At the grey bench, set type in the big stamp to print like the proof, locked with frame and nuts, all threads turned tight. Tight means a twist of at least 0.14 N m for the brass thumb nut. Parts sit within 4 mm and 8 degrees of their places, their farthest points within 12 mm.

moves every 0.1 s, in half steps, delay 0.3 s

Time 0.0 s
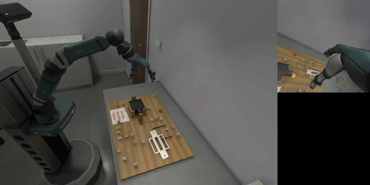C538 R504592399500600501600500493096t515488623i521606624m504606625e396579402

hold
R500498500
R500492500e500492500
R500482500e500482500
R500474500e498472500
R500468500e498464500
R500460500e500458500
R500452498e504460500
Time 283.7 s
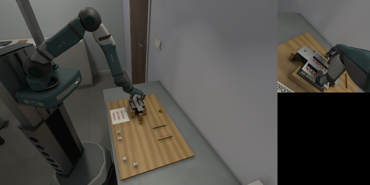C538 R499663434501600499596500529033t515514609i515580610m506544574e446527416

hold
hold
hold
Rt501498503i500503504m500500504
Rt502492511i502511512m499505523
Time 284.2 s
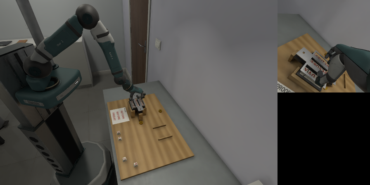C538 R499661434500600498596500529033t515514609i515580610m506544574e445525415

Rt501483514i504520514m498528544
Rt500478510i506519509m498552545
Rt499483504i506510503m500552528
Rt500491500i505505499m503538508
Rt499496499m502519500
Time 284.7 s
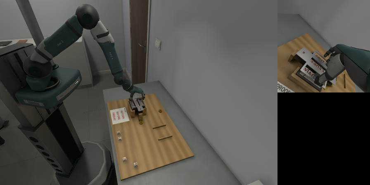C538 R499661434500600498596500529071t516498623i519601625m504566617e445525415

hold
R500502498
R500510498
R500518498500498498500
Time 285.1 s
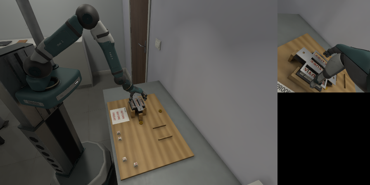C538 R499661434500600498596500529096t515488623i523602626m506605625e445525415

R500518498
R500514498500500498500
R500508498
hold
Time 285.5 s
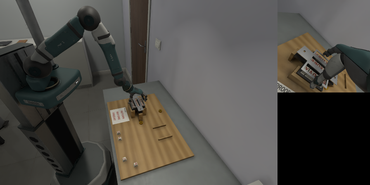C538 R499664434501600498595499530096t515487623i523602626m506606625e446527416

hold
Rt500510502i500498500m500495500
hold
Rt500507501m500495500
Rt500501501i501504499m500495500
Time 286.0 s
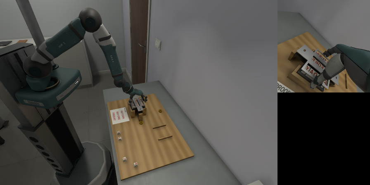C538 R499665434502600498596499530096t515489623i523601626m506605625e447528416

Rt500505501i500503499m500499500
Rt500510502i500501500m500498501
Rt500513502i500497501m500496501
R500498500t500510501m500494500
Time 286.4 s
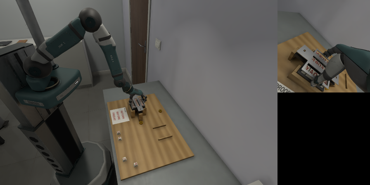C538 R499665434502600498596499530094t515492624i524602626m506600625e447528416

R500496500i500495501m500493500
R500496500
hold
Rt500509502i500497501
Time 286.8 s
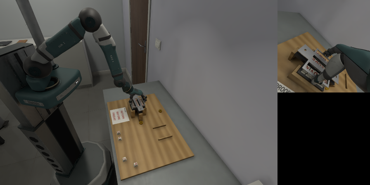C538 R499665434502600498596499530091t515495624i524602626m506601625e447528416

hold
hold
hold
R494500499
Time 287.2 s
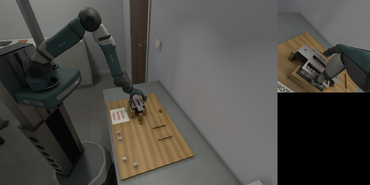C538 R499664434502600498596499530091t515495624i524601626m506600625e447528416

R490500497
R492500497
R498502498
hold
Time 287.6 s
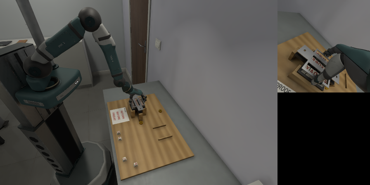C538 R498664434502600498596499530091t515495625i524601626m506600625e446528416

R500504500
hold
hold
hold
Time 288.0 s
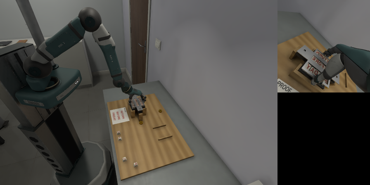C538 R498665433502600498596499530091t515495625i524601626m506600625e447528416

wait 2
R500502500
R500504500
R500506500
R500508500
hold
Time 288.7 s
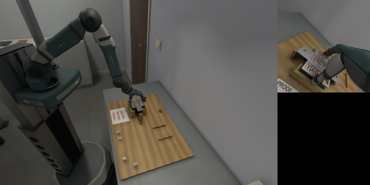C538 R498666433502600498596499530091t515495625i524601626m506600625e447529416

hold
hold
R500502500
R500504500t500507501i500497501m500495501
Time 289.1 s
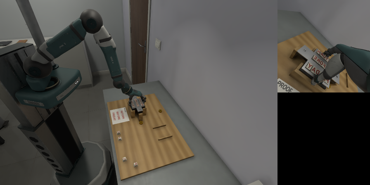C538 R498667433502600498596499530091t515495625i524601626m506600625e448530416

Rt500502500i500499500m500498500
Rt500499500i500501500m500501500
Rt500497500i500503499m500504500
Rt500496500m500506500
hold
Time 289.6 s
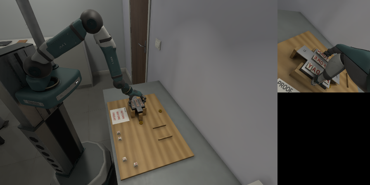C538 R498667433502600498596499530093t515493624i524600626m506600625e448530416

Rt500497499
Ri500503499
hold
hold
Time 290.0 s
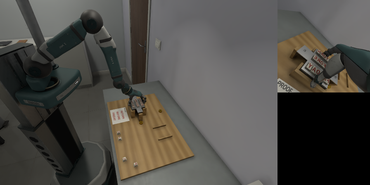C538 R498667433502600498596499530096t515489624i524602625m506606625e448530416

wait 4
Ri500501500
hold
R500498500
R500478498
R500456498
R500462500
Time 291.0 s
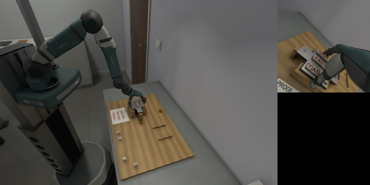C538 R498667433502600498596499530096t515488623i524605624m506606625e448530416

hold
hold
R502500500
hold
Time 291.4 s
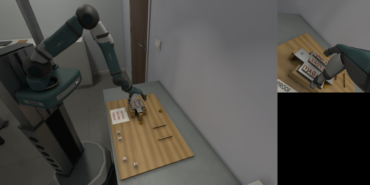C538 R497661433502600498596499530096t515488623i524606624m506606625e444525415

hold
hold
Ri499500500m500496500
Ri496500500m499476497
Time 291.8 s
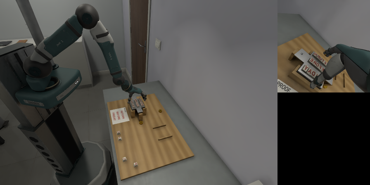C538 R498661433502600498596499530096t515488623i524606624m506606625e444525415

Ri494500500m499449480
Ri493500499m500445456
Rm501464456
Rm501486472
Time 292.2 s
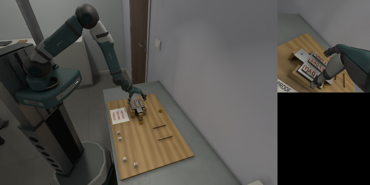C538 R498661433502600498596499530096t515488623i521606624m506591624e444525415

Ri499500500
Rm500499494
Rm500500496
R503494488502506500500t500513502i499489502
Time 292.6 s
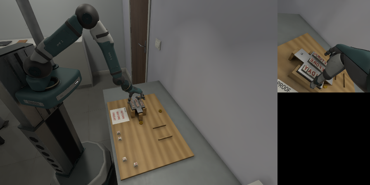C538 R498661433502600498596499530072t515488623i516606623m506544579e444525415

R513478447506520501500t500516502i500489502
R524474409508534503500t500515501i500484501
R526504397510538503500t500510499i500487500
R523542407508534503500t500509500i500489500
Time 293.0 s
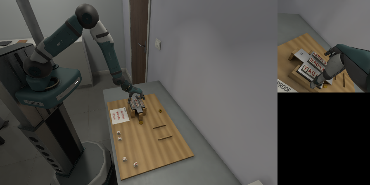C538 R498660431502600499596499526063t515494624i515600625m506544575e444523412

R520576430506526501500t500513500i500488500
R513592447504520500500t500503500i500496500
R508584459504514500500t500504500i500496500m500500499
R505566469502510500500t500502500i500495500
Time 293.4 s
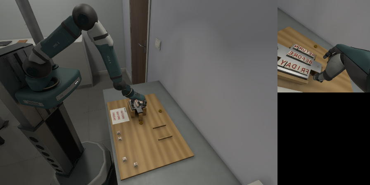C538 R503663413500600506600500501040t515509624i515584625m506544575e450529402

R506542481i500495500
R507524489500502498500t500503500i500495500
Rt500504500
R502502498t500500499i500499500
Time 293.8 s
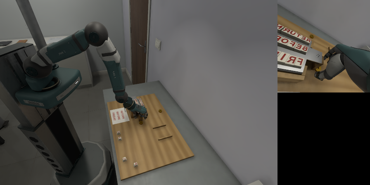C538 R505680405500600508600501492031t515514625i515577625m506544574e457542399

Rt500504499i500495499
Rt500501500i500499500m500500501
Rt500505500i500496500m500500499
Rt500501500i500502500m501500500
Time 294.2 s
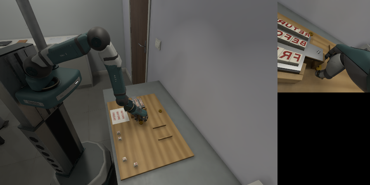C538 R506682404501600508600500491025t515518624i515572625m506544574e458543398

R500502498m500500501
R500510498m500500501
R500516500
R500518500
R500516500
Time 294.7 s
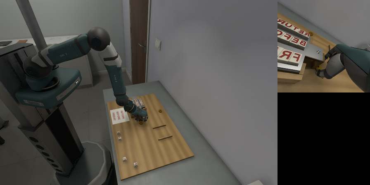C538 R506682404501600508600500491024t515520624i515573625m506543574e458544398

R500512500
R500510500
hold
hold
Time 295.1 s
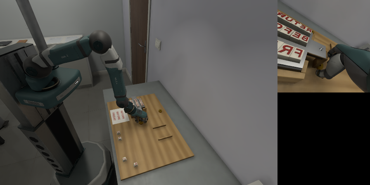C538 R506686404501600508600500491024t515520624i515574625m506543574e459547398

Rt500502500i500499500
Rt500511500i500489500
hold
Rt500501500i500497500
Rt500503499i500497499m500500498
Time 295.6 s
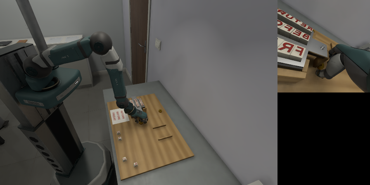C538 R506686404501600508600500491023t515521624i515573625m506543574e459548398

Rt501505499i501496499m500500497
Ri501495499m500500497
R500494496m500500497
R497484492500502500500t500505499i500495499m500500497
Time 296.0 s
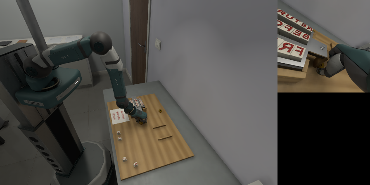C538 R506686404501600508600500491013t515527624i515566625m506544573e459548398

R497480492m500500497
R500482496m500500497
R502484500t500506499m500500497
R500482500
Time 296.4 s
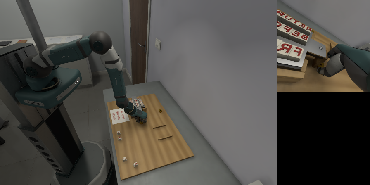C538 R506684403501600508600500490011t515528624i516565625m506544570e458546398

R498458500m500500497
R500426502
R498412504
R498418504
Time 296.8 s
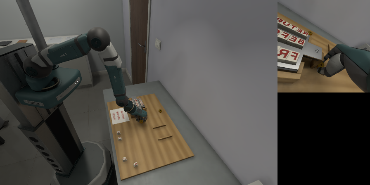C538 R506680403501600508600500490011t515529624i515565625m506544566e456541398

R499440512500498502500
R496464522500494502500
R493482533500492500500
R492492541500490500500
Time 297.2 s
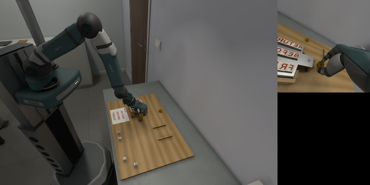C538 R506663404501600509600500491011t515529624i515565625m507544564e448527398

R492500541500490500500
R493506535500492500500
R496510520
R499512510
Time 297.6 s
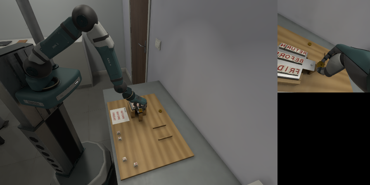C538 R504660411500600508600500497011t515529624i515565625m507544564e446524402

R500510502
hold
hold
R498500500502502500500
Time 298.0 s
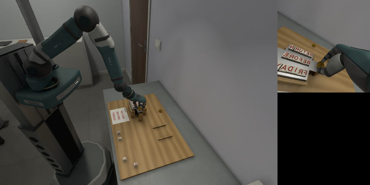C538 R503662415500600508600500499011t515529624i515565625m507544564e448526404

R498502500504504500500
R498504500
R500504498
R500506498
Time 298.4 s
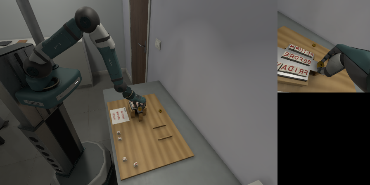C538 R503662415500600509600500498011t515529624i515565625m507544564e448526404

R500506500
R500506500
R500506500
hold
